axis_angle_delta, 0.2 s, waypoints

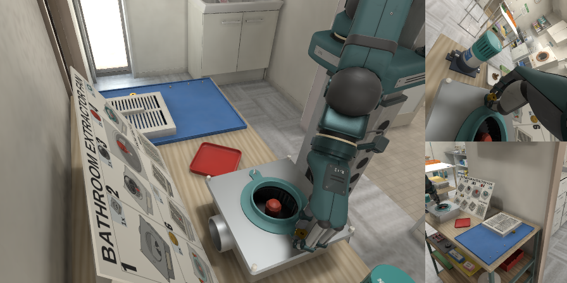R 571 401 101, 17 -11 -98, 61 79 2, 14, tips 14 31 124, 21 61 126, 4 60 124. Base. Camera 837 544 496, -38 -67 -64, -89 45 5

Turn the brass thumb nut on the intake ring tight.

position: 0.2 -0.2 0.0; rotation: 0.51 0.36 -0.78 53.1; gripper: 0.0; thumb: 0.3 1.2 -0.4; index: -0.1 -0.9 -0.3; middle: 0.0 -0.2 -0.1
base: 0.1 0.0 0.0
